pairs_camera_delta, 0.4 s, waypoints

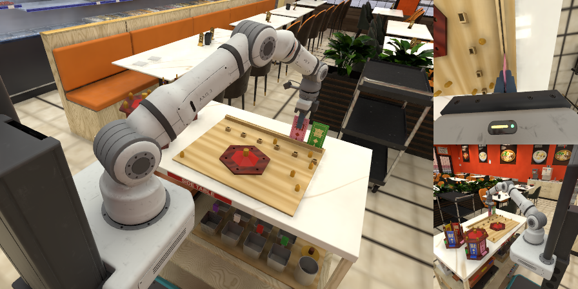R 336 -79 1060, -5 81 58, 53 -47 70, 2. Base. Camera 1528, 6 -81 -58

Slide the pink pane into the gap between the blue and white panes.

position x=-1 y=-20 z=-13 rotation rx=+0.1 ry=+0.0 rz=+0.0 grip=-2 | base forward=+0 left=+0 turn_left=+0.0
